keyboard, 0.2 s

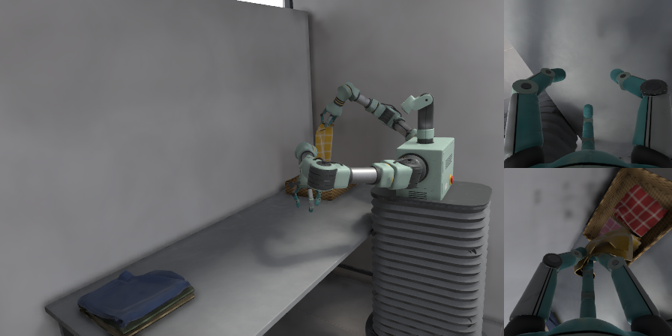R 398 292 2131, -47 80 37, 62 60 -50, 0, tips 0 -11 148, 4 4 148, -6 3 148. L 202 555 1517, 0 100 0, -90 0 44, 76, tips 0 46 147, 40 -23 147, -41 -23 147. Base. Camera 1492, -2 24 97, 100 8 0

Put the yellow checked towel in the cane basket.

R> d14 r17 s6 k1 l1 z55
